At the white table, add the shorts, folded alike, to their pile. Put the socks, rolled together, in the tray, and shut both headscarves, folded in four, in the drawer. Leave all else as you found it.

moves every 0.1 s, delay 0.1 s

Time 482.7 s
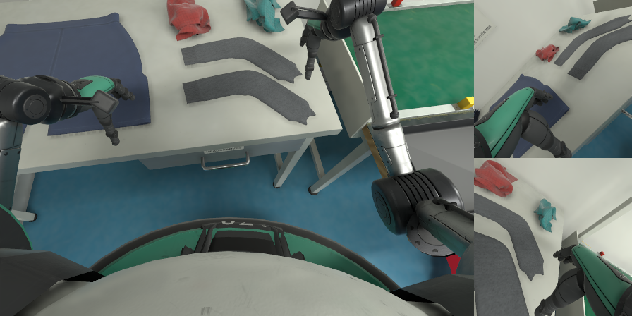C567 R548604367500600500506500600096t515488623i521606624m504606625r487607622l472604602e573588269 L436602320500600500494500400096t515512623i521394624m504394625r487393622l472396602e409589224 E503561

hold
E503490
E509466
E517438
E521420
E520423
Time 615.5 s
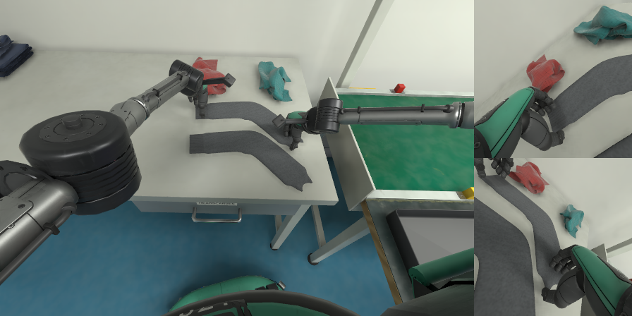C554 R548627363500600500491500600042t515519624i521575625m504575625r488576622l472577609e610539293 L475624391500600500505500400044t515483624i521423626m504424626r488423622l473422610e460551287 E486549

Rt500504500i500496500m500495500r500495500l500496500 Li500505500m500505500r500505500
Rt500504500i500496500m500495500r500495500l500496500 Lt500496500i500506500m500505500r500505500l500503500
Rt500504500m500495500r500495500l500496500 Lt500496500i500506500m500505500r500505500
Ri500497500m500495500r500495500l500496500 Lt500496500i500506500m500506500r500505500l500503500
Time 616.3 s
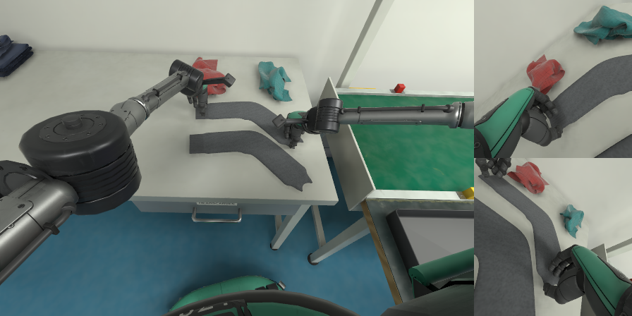C554 R548627363500600500492500600021t516528624i521566625m504562625r488563622l472566610e610539293 L475624391500600500505500400019t515472624i521438626m504438626r488437622l472430610e461551287 E486549

Rt499504500m500495500r500495500l500494500 Lt500496500i500506500m500506500r500505500l500506500
Rt500504500i500496500m500495500r500495500l500494500 Lt500496500i500506500m500506500r500505500l500506499
Rt500504500i500496500m500495500r500495500l500494500 Lt500495500i500506500m500506500r500505500l500506499
Rt500505500i500496500m500495500r500495500l501494500 Lt500495500i500505499m500505499r500505500l500506500
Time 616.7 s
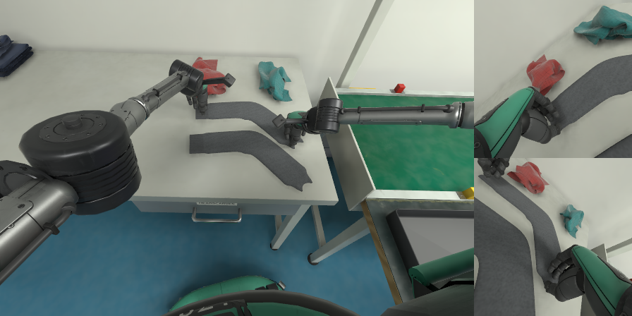C554 R548627363500600500492500600011t515533624i521561625m504556625r488556622l472558610e610539293 L475624391500600500505500400007t515468624i521445626m504445626r488443622l472437609e460551287 E486549

Rt500505500i500496500m500495500r500495500 Lt500495500r500505500
Rt500505500i500496500m500497500 Lt500495500r500504500l500505500
Rt500505500i500496500 Lt500495500m500501500l501506500
Rt500505500i500496500 Lt500495500
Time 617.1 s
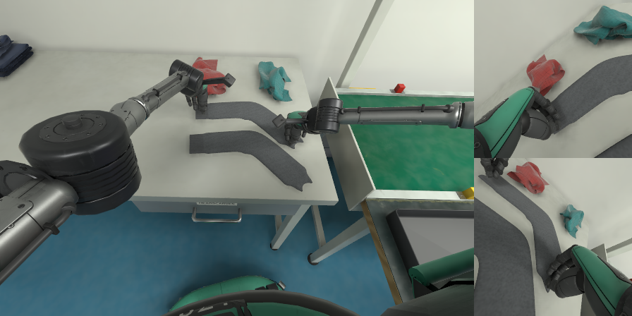C554 R548627363500600500492500600000t515539624i521556625m504551626r488551622l473553610e610539293 L475624391500600500505500400000t515462625i521449625m504449625r488449622l472444609e460551287 E486549

Rt500504500i500496500 Lt500496499i500502500
Rt500501500i500499500 Lt501486495i499508498m500503499
Rt501509496i499496498m500497498 Lt503476489i499514494m501506497
Rt502520491i499490496m501495497 Lt502484494i499510496m501504498
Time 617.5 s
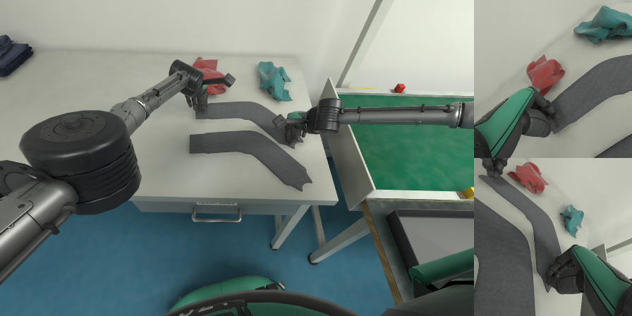C554 R548627363500600500492500600000t515541625i521553625m504551626r488551622l473553610e610539293 L475624391500600500505500400000t515458624i521449626m504451625r488449622l473447609e461551287 E486549

Rt502522490i499489495m501494497 Lt501494498i499505498m500501500
Rt501512496i499493498m500497499 Lt500500499i499502499m499500500
Rt500501500i499498500m500499500 Lt500499499
Rt500499500i500499500m499500500
